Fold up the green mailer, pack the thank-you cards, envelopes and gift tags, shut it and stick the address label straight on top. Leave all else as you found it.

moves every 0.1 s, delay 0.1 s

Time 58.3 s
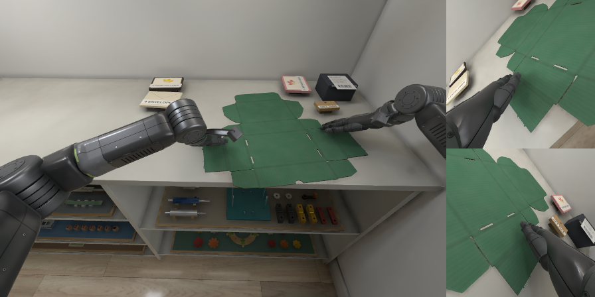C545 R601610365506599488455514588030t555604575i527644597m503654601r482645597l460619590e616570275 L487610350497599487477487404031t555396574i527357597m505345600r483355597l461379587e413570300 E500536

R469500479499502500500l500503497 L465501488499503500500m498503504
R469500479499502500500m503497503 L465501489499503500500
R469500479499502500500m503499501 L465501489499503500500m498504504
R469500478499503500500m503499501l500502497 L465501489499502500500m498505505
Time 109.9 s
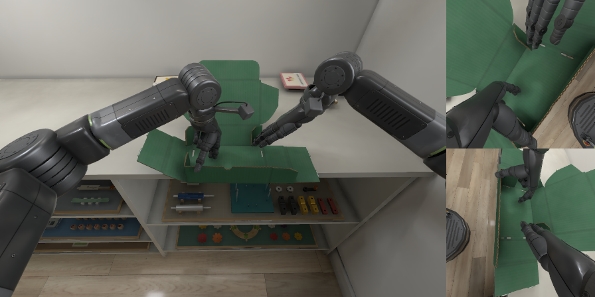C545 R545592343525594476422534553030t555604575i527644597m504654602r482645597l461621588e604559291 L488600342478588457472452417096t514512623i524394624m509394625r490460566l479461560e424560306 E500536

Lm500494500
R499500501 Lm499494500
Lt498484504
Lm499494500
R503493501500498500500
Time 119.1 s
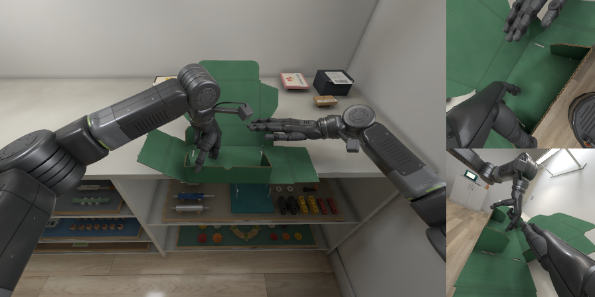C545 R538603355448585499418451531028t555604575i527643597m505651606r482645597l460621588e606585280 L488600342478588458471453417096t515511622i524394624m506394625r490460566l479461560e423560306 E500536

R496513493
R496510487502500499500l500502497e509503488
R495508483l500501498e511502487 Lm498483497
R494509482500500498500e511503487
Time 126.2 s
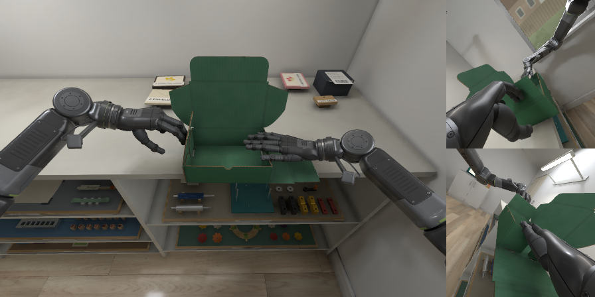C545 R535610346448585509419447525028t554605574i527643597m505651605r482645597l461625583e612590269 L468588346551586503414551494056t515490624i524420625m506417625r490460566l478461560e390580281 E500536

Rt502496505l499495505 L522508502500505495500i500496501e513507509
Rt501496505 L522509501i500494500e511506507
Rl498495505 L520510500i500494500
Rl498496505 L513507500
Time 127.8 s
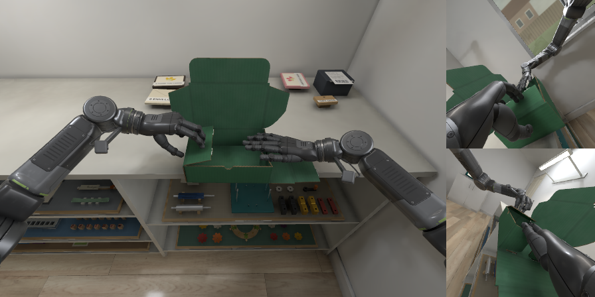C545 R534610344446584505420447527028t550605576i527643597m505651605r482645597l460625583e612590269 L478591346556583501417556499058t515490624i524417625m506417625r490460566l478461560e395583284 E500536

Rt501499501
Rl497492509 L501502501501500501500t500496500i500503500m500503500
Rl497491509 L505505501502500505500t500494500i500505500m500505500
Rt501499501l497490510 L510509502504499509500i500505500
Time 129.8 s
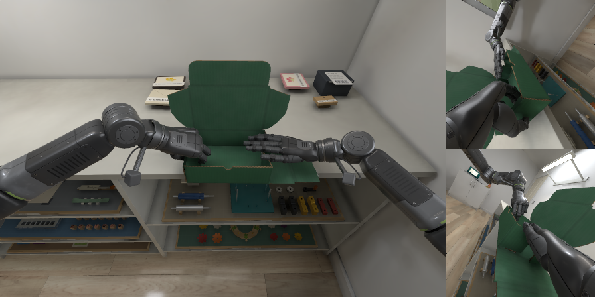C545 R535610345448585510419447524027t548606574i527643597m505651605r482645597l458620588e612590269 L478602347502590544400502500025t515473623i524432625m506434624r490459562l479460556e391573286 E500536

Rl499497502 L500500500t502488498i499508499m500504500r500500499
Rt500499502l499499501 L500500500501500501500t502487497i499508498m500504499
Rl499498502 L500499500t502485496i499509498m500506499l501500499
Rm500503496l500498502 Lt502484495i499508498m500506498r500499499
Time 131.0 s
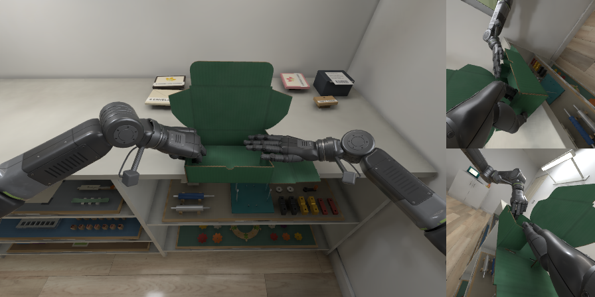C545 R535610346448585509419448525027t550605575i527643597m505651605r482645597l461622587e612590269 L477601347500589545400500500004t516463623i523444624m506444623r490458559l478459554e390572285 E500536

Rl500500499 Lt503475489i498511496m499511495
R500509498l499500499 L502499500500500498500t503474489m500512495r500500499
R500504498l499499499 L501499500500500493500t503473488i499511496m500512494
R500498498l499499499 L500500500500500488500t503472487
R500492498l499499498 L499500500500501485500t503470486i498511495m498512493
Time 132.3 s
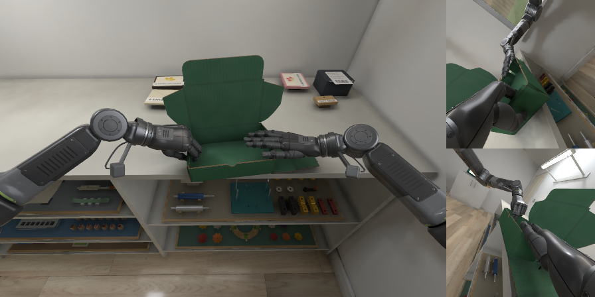C545 R535607345449586506418449526028t554604575i527643597m505651605r482645597l460622586e613588269 L476602347526592528404527501003t516462623i523443625m509444623r490457556l478458551e389578281 E500536

R499500500
Rt501500500 L499510499496500500500t505466482i494516492m500517489r500500499
Rt499501500
Rt500501500
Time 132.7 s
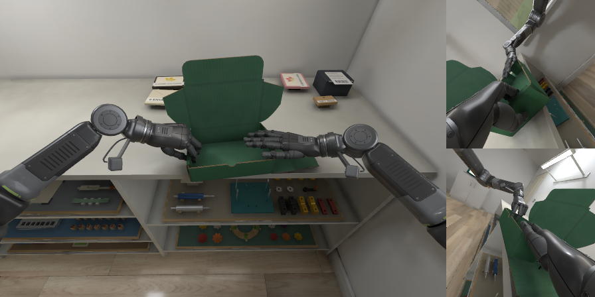C545 R535607345449586506418449526029t555604574i527643597m505651605r482645597l460623585e612588270 L476601347529593522405530501003t515463623i526444625m504444624r490456556l478458551e390578283 E500536

hold
Rt501500500
R500499500t501500500
hold
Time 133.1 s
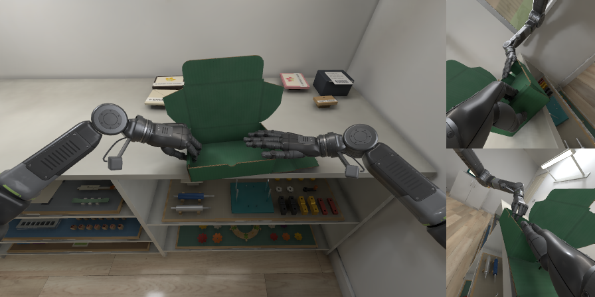C545 R535607345449586506418449526028t555604574i527643597m505651605r482645597l460623585e612588270 L476601347529593522404530501003t515462623i524444625m505444624r490456556l478458551e390578283 E500536

Rt501499500
hold
Rt499500500
hold
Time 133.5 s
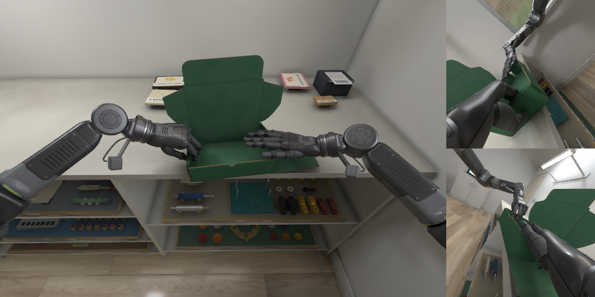C545 R535607345449586506418449526029t556604574i527643597m505652605r482645597l460623585e613588270 L476601347529593522405530501003t515462623i524444625m505444624r490456556l478458551e390578283 E500536

Rt501500500 L499511499
L499513499
Rt499500501 L499515499t505465481i496517492m500515492
L499516499
L499517499
hold
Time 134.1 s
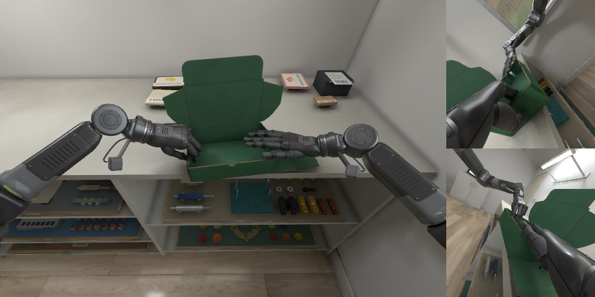C545 R535607345449586506418449526029t556604575i527643597m505652605r482645597l460623585e613588270 L476602348529593523405530501003t515462623i525444625m509444624r490456556l478458551e390578283 E500536

hold
L499518499
L499520499
L499521499
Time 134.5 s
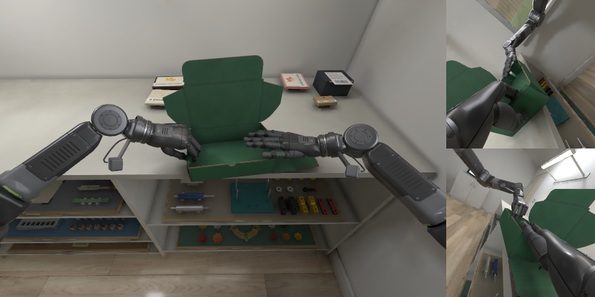C545 R535607345449586506418449526029t555604575i527643597m505652605r482645597l460623585e613588270 L476602348529593523405530501003t515462623i525444625m509444624r490456556l478458551e390578283 E500536

Rt499501500 L499522499
Rt500500499
L499522499
Rt497501500
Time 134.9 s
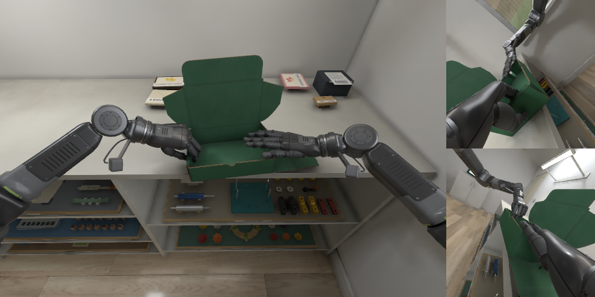C545 R535607345449586506418449526029t557604574i527643597m505652605r482645597l460623585e613588271 L476602348530593524405530501003t515462623i525444625m509444624r490456556l478458551e390579283 E500536

Rt493503501
Rt499500500
R499498505500499500500t501500500
R499495510500497500500t504499500
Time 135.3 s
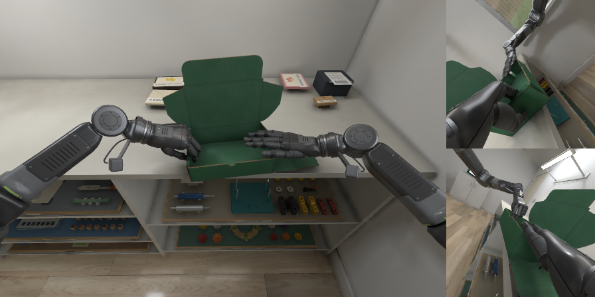C545 R535606345449586506418449526028t553605574i527643597m505652605r482645597l460623585e612588271 L476602348530593524405530501003t515462623i525444625m509444624r490456556l478458551e390579283 E500536

R500495516499494500500
R501499522498491500500
R501506521498491500500t501499500
R500510514499494500500t500499500
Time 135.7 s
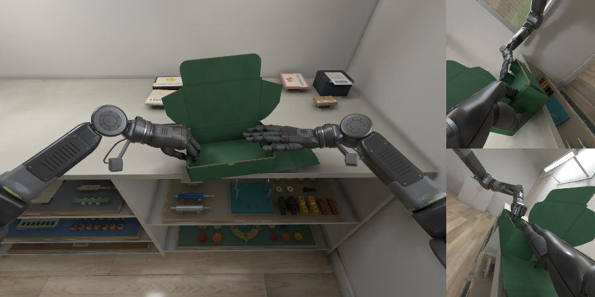C545 R536605351448586501416449520028t556604574i527643597m505652605r482645597l460623585e608588277 L476602348530593524405530501003t515462623i525444625m509444624r490456556l478458551e390579283 E500536

R500513506t499500500
R500513503e499501501 L499522499
R500513502t502499501
R499510502t501499501
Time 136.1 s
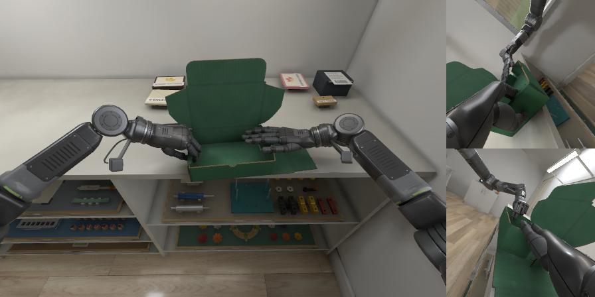C545 R536609353448586498415449517028t556604573i527643597m505652605r482645597l460623585e603588281 L476602348529593523405530502003t515462623i525444625m509444624r490455557l479458551e390579283 E500536

R499511501t500499502
R499513501t498500502
R499513500t498499503
R499512500
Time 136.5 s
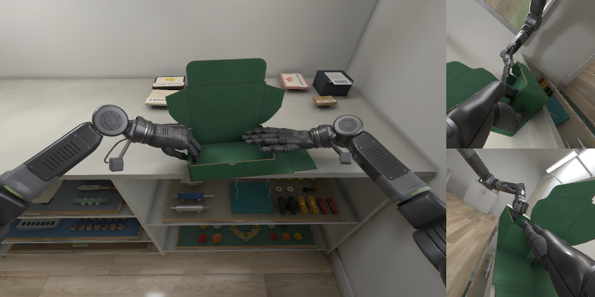C545 R536610353448585498416449517027t554606572i527643597m505652604r482645597l460624584e603588281 L476602348529593523405530502003t515462623i525443625m509444624r490455557l479458551e390579283 E500536

Rt502497504
Rt502497504
Rt502497505l499498502
R501510500500499497500t503496505 L498521499495500501500
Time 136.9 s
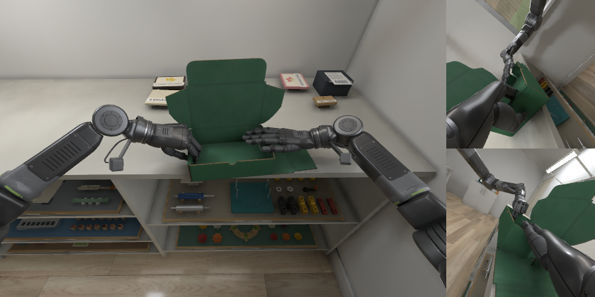C545 R536611353447585499416448517027t552606573i527643597m505652604r482645597l460624584e603588281 L476602348529593523405530502003t515462623i525443625m509444624r490455557l479458551e390579284 E500536

R513500500501496493500t505496505 L499519499497500503500
R526490501503494488500t505495505 L500517499499500506500e500497501
R535480501504493485500t505495504l500499501 L501514499500500508500
R538472501505493485500t503497502 L502512498501499508500
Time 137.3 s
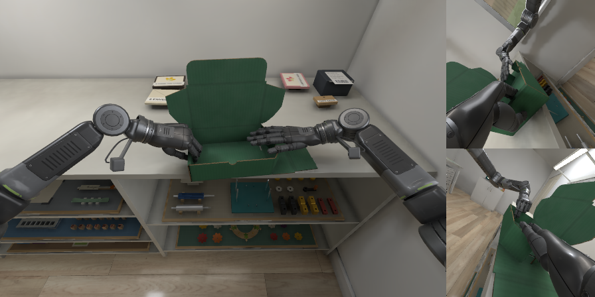C545 R542608353456590498411457512030t556602577i527643597m505652604r482645597l460622585e605585281 L476602348525593525403525502003t516461622i525443625m509443625r490455557l479458551e390577283 E500536

R538471501504493485500t500501498l501501500 L502510498503499508500
R537474501503494485500t499503497 L502508498504500508500
R537482502502496483500t498503497 L503506498504500509500
R538488503501498482500 L503504498504500509500
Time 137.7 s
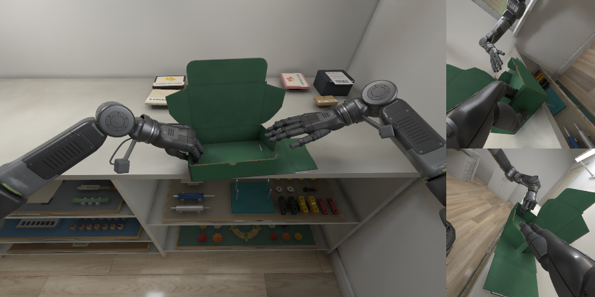C545 R558599353475597499403475502030t557603576i527643597m505652604r482645597l460623585e608575283 L477602347515594531401516502003t516461622i525443625m509444624r490457556l479458551e390574284 E500536

R537493503500499481500t499501499 L504502498505500509500
R534496503500500481500 L504500499505500508500
R518508501500500482500e501487503 L503500499503500506500
R500518499500500483500 L501500499502500503500
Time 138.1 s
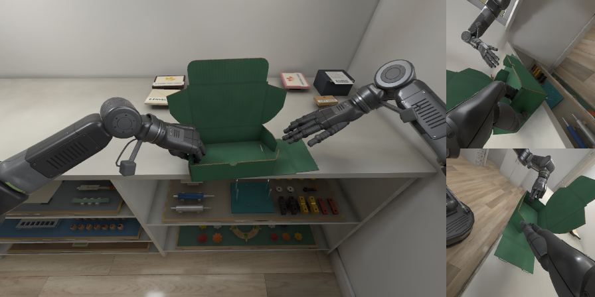C545 R572596354499600499400499501029t556604574i527643597m505652604r482645597l460623585e609567284 L477601347505593536400505502003t516462623i525443625m509444624r490457556l479458551e391572286 E500536

R481517496500500488500
R470508496501500493500
R466502495500500497500
R467500496500500498500m499502498
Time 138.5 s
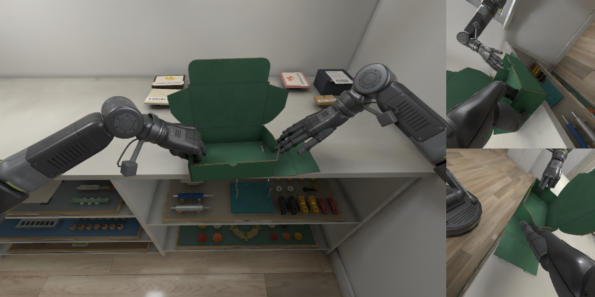C545 R566601353514599499401514501029t556604574i527643597m505652604r482645597l460623585e608565285 L478601347504593537400504502003t516462623i525443625m509444624r490457556l479458551e391571286 E500536

R469500496m499502497
R473501496m498501498 L500500499
R484501497m498499500
R497500499500500501500i499501499m499500499
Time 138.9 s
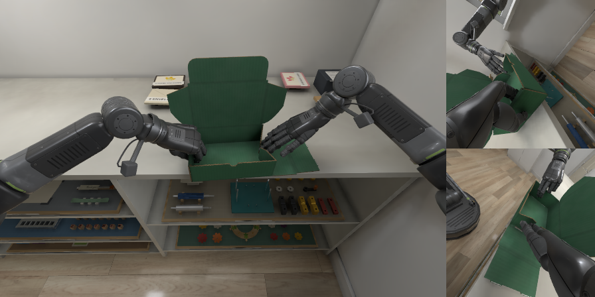C545 R555602352515599499401515501029t556604574i527643598m504653602r482645597l460623585e605567288 L478601347504593537400504502003t516462623i525443625m509444624r490457556l479458551e392571286 E500536

R514499501500500502500m501500500
R527499502500500503500m501500500
R541501503500500505500
R545503504500500507500i501500500m500500501
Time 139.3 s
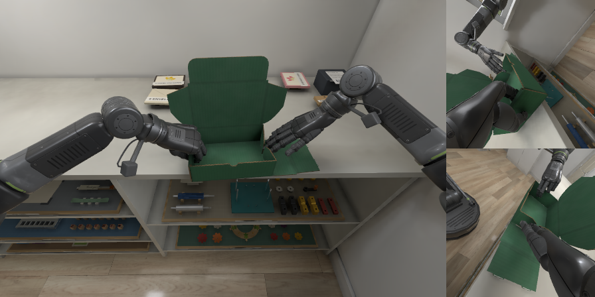C545 R563602352511599499401511500030t556604574i526644597m505653602r483645597l460623585e607567286 L478601347504593537400504502003t516462623i525443625m509444624r490457556l479458551e392571286 E500536

R533503503500500506500m499500500
R515500501 Lt504465480i495517492m496514492
R502499499
hold
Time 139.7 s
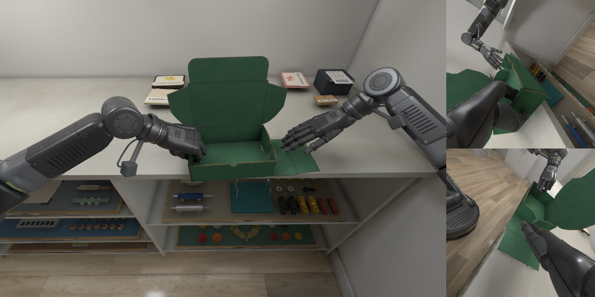C545 R571603353506600499400506500029t556604574i527644597m504653602r483645597l460623585e609568284 L477601347504593537400504502003t515462623i523443625m507444624r490457556l479458551e391571286 E500536

hold
hold
hold
R499499498 L499499498
L498499498
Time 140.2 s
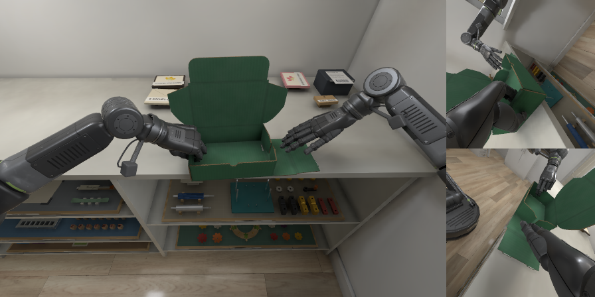C545 R571603353506600499400506500030t556604574i527644597m504653602r483645597l460623585e609567284 L477601347504593537400504502003t514462623i522443625m506444624r490457556l479458551e391571286 E500536

hold
Lt505466480
R500499499
hold
R501499499 L501499499
R503499499 L503499499 B500503500
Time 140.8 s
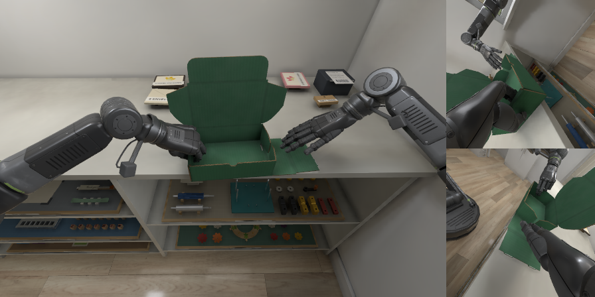C545 R571603353506600499400506500030t556604574i527644597m504653602r483645597l460623585e609568284 L477601346504593537400504502003t514461622i521443625m506444624r490457556l479458551e391571286 E500536

R506499499e502496499 L506499499t504466481 B500506500
R508499499 L508499499 B500509500
R509498499 L510499499 B500511500
R512499499 L512499499 B500513500
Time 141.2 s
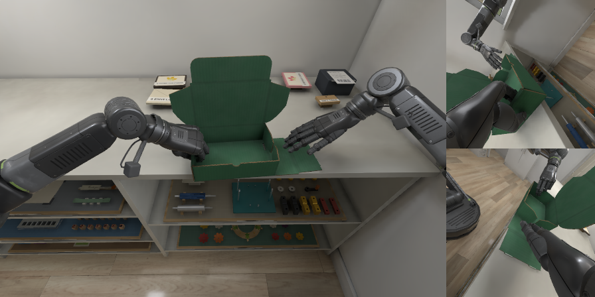C545 R574603353506600499400506500030t556604574i527644597m504653602r483645597l460623585e610566283 L480601346504593537400504502003t514462623i521443625m505444624r490457556l479458551e393571287 E500536

R514498499 L514499500 B500514500
R516498499 L515499500 B500515500
R515498499 L516499499 B500516500
R515499499 L516499499 B500516500
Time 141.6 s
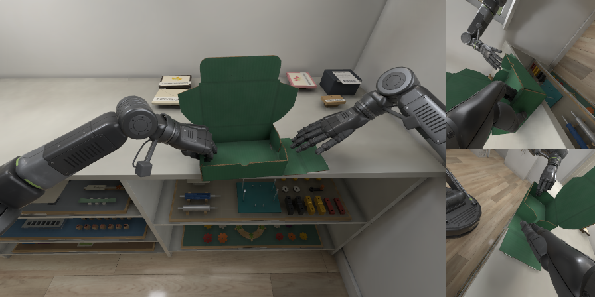C545 R580603353506600499400506500030t556604574i527644597m504653602r483645597l460623585e612566282 L485601347504593537400504502003t514462623i521443625m505444624r490457556l479458551e397572289 E500536

R514499499 L515499499 B500514500
R513499499 L513499499e509497507 B500513500
R512499499 L512499499 B500511500
R509499499 L509499499t503466481 B500509500
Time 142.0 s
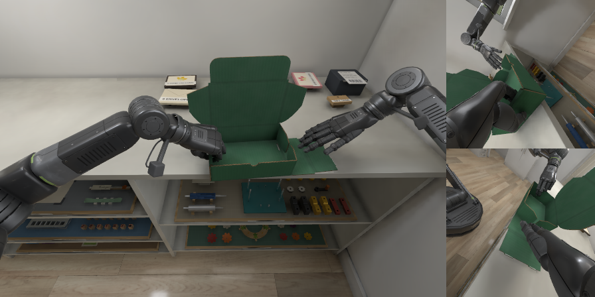C545 R586603353506600499400506500030t556604574i527644597m504653602r483645597l460623585e612565282 L492601346504593537400504502003t514462623i521443625m505444624r490457556l479458551e401571293 E500536

R506499499 L505499499 B500506500
L503499499
hold
hold
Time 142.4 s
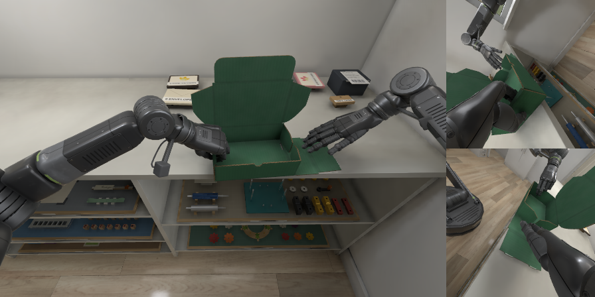C545 R588603353506600499400506500030t556604574i527644597m504653602r483645597l460623585e612565282 L493601346504593537400504502003t513462622i521443625m505444624r490457556l479458551e402571293 E500536

R502502483501507502500 L500499498
R502505467502515504500 L499499497500501500500
R504508454503520505500
R503507453503520506500 L499498496500502500500
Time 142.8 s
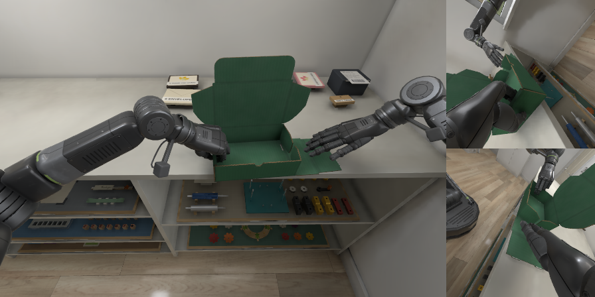C545 R588604346503600500401503512030t556604574i527644597m504653602r483645597l460623585e618567274 L493601346504593537400504502003t513462622i521443625m505444624r490457556l479458551e402571293 E500536

R503508454502520506500 L499498497
R503507455502520507500 L499499497501502500500
R502507455502520506500 L499499498
R502507455503520506500 L499499497501502501500
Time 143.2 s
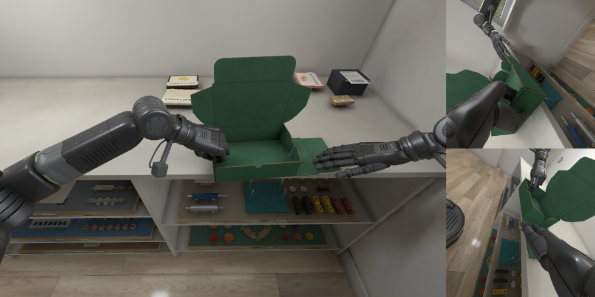C545 R589608329496600504408495538030t556604574i527644597m504653602r483645597l460623585e631566249 L493601345505593537400504504003t513461622i521443625m505444624r490457556l479458551e401572293 E500536

R502508455502520506500 L499498497t502466481
R503508455502519506500 L499498497500502500500
R503508455503519506500e498445452 L499499497500502500500
R503507458503519505500
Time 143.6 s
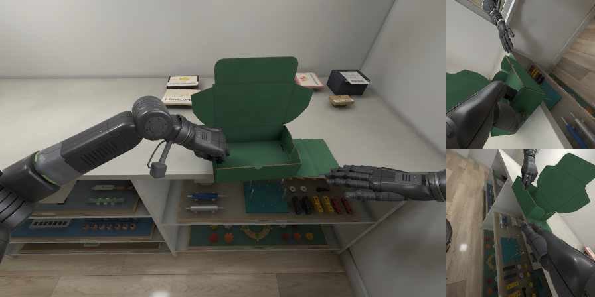C545 R590612310490599509423486562030t556604574i527644597m504653602r483645597l460623585e636542223 L493601345506593537400504507003t513461622i521443625m505444624r490457556l479458551e401572293 E500536

R502504473502513504500 L499499498
R501501488
L500499499
hold
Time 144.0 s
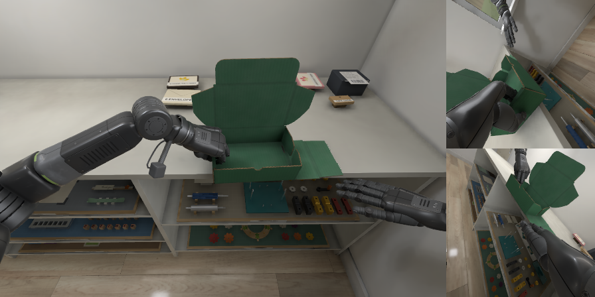C545 R590613303488598513432482571030t556604574i527644597m504653602r483645597l460623585e635535216 L493601345506593537400503507003t513461622i521443625m505444624r490457556l479458551e401572294 E500536

hold
hold
hold
R498498499 L498498499
hold
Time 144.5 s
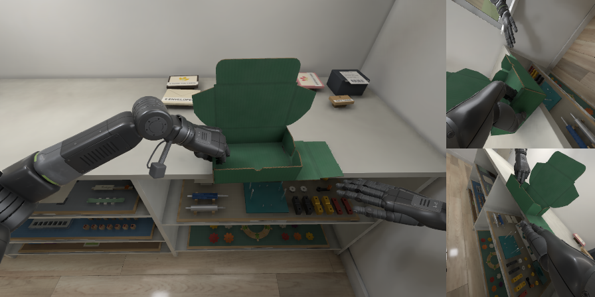C545 R590613303488598512431482571030t556604574i527644597m504653602r483645597l460623585e634535216 L493601344506593537400503507003t513461622i521443625m505444624r490457556l479458551e401572293 E500536

hold
Lt501466481i499517493
L499499499
hold
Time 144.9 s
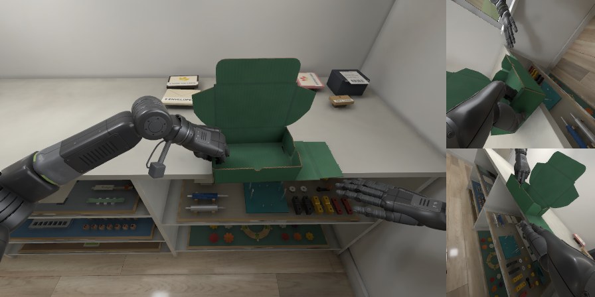C545 R590613303488598512431482571030t556604574i527644597m504653602r483645597l460623585e634535216 L493601344506593537400503507003t513461622i522443625m505444624r490457556l479458551e401572293 E500536

L499500499500502500500
L498502499500505500500
L498503500500506500500
hold
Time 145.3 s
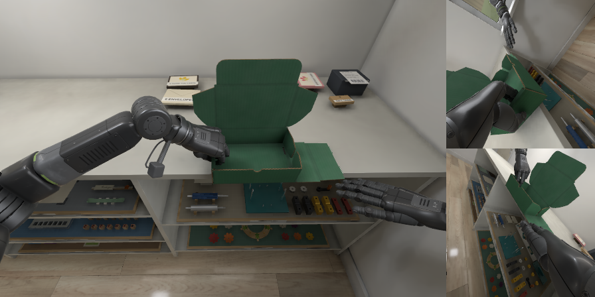C545 R590613303488598512431482571030t556604574i527644597m504653602r483645597l460623585e634535216 L493601344507593537401504510003t513461622i523443625m505444624r490457556l479458551e401572293 E500536

hold
hold
R498500499 L499498499t499474487i498513495m500511494
R497501498500501500500 L500496499500500500500t499490496i499504498m500504498
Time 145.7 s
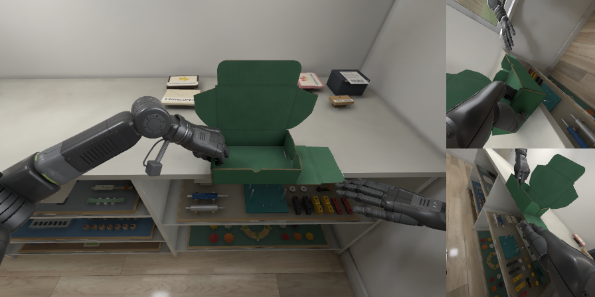C545 R590613303488598512431482571030t556604574i527644597m504653602r483645597l460623585e634535216 L493602345508593536401504513003t513461622i523443625m505444624r490457556l479458551e401572293 E500536

R497502498 L501495499t500501500i500499500m499500500
R498503498501500500500 L502493499t500501500i500499500m500499500
R499504499 L502485499t500501500i500498500m500498500
R499504500501500501500 L502476499t500501500i500497500m500498500
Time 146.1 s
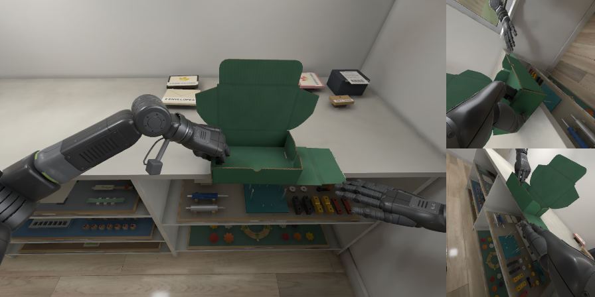C545 R590614303488598513432482571030t556604574i527644597m504653602r483645597l460623585e635535216 L493600345508593536401504513007t513464623i523441625m505442625r490457556l479458551e401572294 E500536

R499504500 L502467499t500506500i500494500m500494500r500501501l500501501
R499504500501500501500 L502465499500499501500t501513500i500489500m500489500r500501502
R499504500 L504474499496493501500t501516501i501485500m501484500r500502506l501502505
R499504500 L506486499492487501500t501518501i501483500m501482500r500501504l500501504
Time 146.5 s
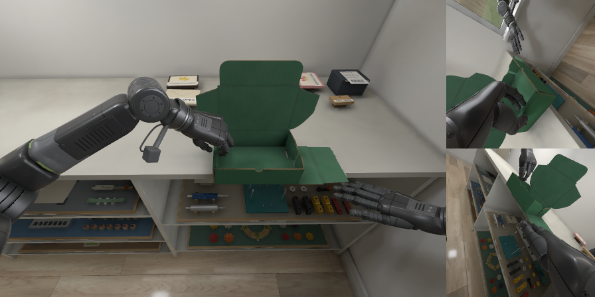C545 R589616303486598514432481571030t556604574i527644597m504653602r483645597l460623585e635537216 L494590345508593537401504512020t514470623i523434625m505436625r490457557l478459552e403567296 E500536

R499505499501500500500 L507494499489483500500t501516501i500485501m501485501r500502506l501502504
R499504499501500501500 L506495500489482500500i500491500r500501505l500501504
R499504499 L507495499488482500500m500496500r500501503e510489507
R499504500 L507495499488482500500r500500502
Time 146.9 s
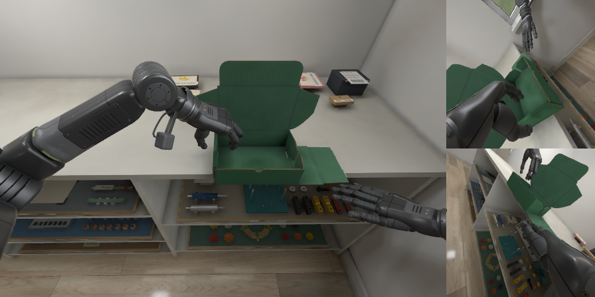C545 R589618303486598515432479570030t556604574i527644597m504653602r483645597l460623585e635538217 L497586344501597525400503493060t515490624i524415626m506416626r490460564l479461557e407563299 E500536

R499504500501500500500 L507495499489482500500
R499504500 L506497499489483500500l501500501
R499504499501500501500 L506496499489483500500
R499504499501500501500 L507496499489482500500
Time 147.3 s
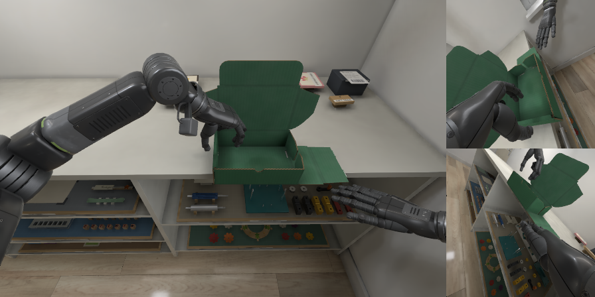C545 R589620303485598516432478570030t556604574i527644597m504653602r483645597l460623585e635540217 L500585343496600508406499466062t515492624i524414625m506415625r490460566l479461559e412559302 E500536

R499504499 L509498500493481500500
R499504500 L511501500496480500500
R499504500501500501500 L512504500499479499500
R499504500 L513505500501479499500
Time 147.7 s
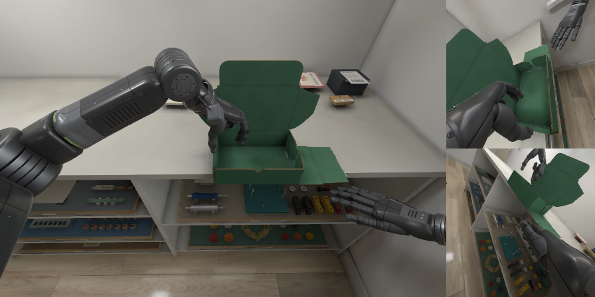C545 R589622303484597516432477570030t556604574i527644597m504653602r483645597l460623585e635540218 L503585343495600498416495446063t515492624i524414625m506415625r490460566l479461560e415557303 E500536

R499504500 L514505500501479499500
R499504499501500500500 L514505500501478499500
R499504499 L514504500501478499500
R499504499501500501500 L514505500501478499500e519496505
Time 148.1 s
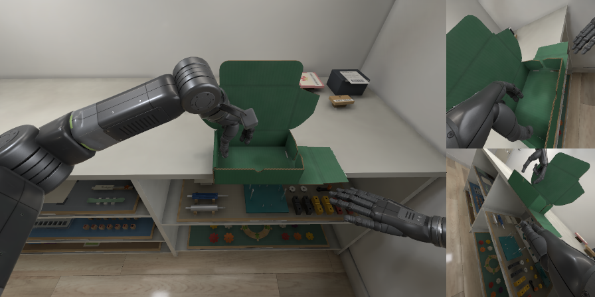C545 R589624304483597517433476570030t556604574i527644597m504653602r483645597l460623585e636542218 L509587344497600497434496425063t515492624i524414625m506415625r490460566l479461560e420557305 E500536

R499504500 L514504501501479499500
R499504501 L513506501501480499500
R499502505 L509514501501487500500
R498500509 L505524502
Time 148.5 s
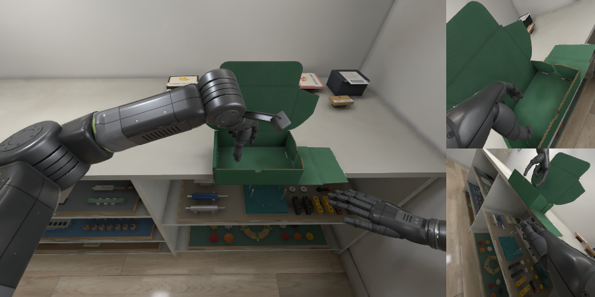C545 R589627304482597518433474570030t556604574i527644597m504653602r483645597l460623585e636544220 L515590344499600498460498408063t515492624i524414625m506415625r490460566l479461560e429557307 E500536

R498498513 L501530503
R498499514 L501530503
R500499514 L501526503
R499499513 L501523502
